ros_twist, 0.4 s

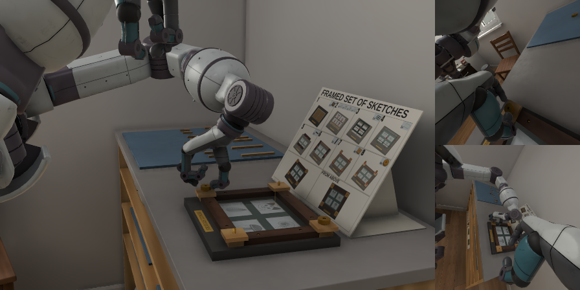R 342 -444 384, 0 0 -100, 71 71 0, 16, tips 24 32 133, 26 84 135, 8 55 93. L 556 -96 52, -1 1 -100, 71 -71 -2, 17, tips 24 -32 134, 26 -84 136, 8 -54 92. Base. Camera 167 -1109 427, 38 89 -24, 92 -39 0

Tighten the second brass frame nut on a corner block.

right_twist: {linear: {x: 0.000, y: 0.000, z: 0.000}, angular: {x: 0.00, y: 0.00, z: 0.00}}
right_gripper: {position: 0.016}
right_thumb: {thumb_x: 0.000, thumb_y: 0.000, thumb_z: 0.000}
right_index: {index_x: 0.000, index_y: 0.000, index_z: 0.000}
right_middle: {middle_x: 0.000, middle_y: 0.000, middle_z: 0.000}
left_twist: {linear: {x: 0.011, y: -0.005, z: 0.000}, angular: {x: -0.01, y: 0.00, z: 1.37}}
left_gripper: {position: 0.017}
left_thumb: {thumb_x: 0.000, thumb_y: 0.000, thumb_z: 0.000}
left_index: {index_x: 0.000, index_y: 0.000, index_z: 0.000}
left_middle: {middle_x: 0.000, middle_y: 0.000, middle_z: 0.000}
cmd_vel: {linear: {x: 0.000, y: 0.000}, angular: {z: 0.000}}
